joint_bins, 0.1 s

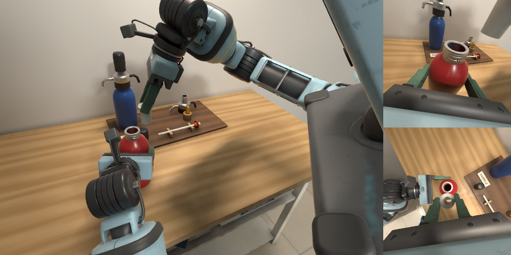R joints 126 27 -62 99 -97 100 37, 549 -80 256, 32 22 -92, 55 -83 -1, 34. L joints 68 4 -28 103 -129 66 -21, 580 -61 111, 41 -84 -36, -90 -44 0, 79. Torso joints 331. Base. Camera 297 292 504, 28 -77 -58, -92 -38 6

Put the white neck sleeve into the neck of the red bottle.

128 127 127 126 127 127 127 74 128 128 128 128 128 128 128 159 128 128 128 128
